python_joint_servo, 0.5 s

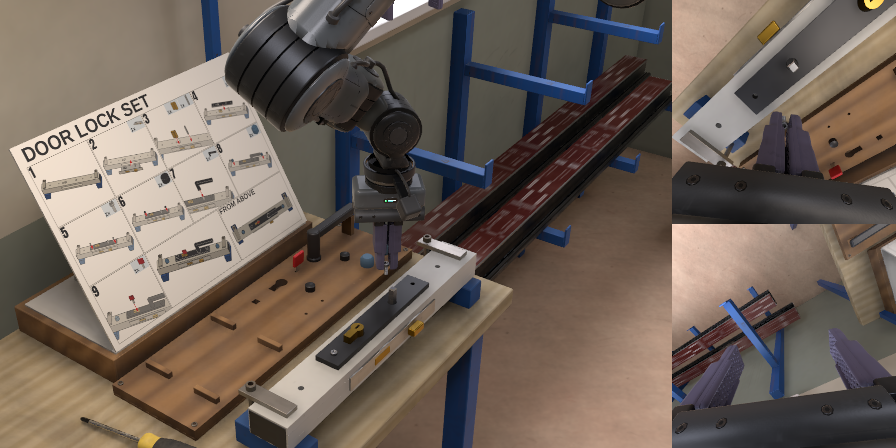R joints 30 -11 -23 78 6 -110 19, 547 -24 1225, 0 0 -100, 0 100 0, 94. L joints 3 52 -53 108 -54 -51 81, 225 256 998, 0 0 -100, 50 87 0, 7. Torso joints 771. Base. Camera -653 919 1719, 71 -47 -52, -55 -83 0
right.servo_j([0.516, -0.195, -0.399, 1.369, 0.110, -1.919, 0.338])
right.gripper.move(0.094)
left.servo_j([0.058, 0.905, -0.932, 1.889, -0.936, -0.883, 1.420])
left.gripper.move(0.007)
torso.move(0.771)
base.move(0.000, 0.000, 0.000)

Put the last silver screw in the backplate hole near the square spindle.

left.servo_j([-0.184, 0.805, -0.681, 1.954, -0.976, -1.017, 2.337])
left.gripper.move(0.000)
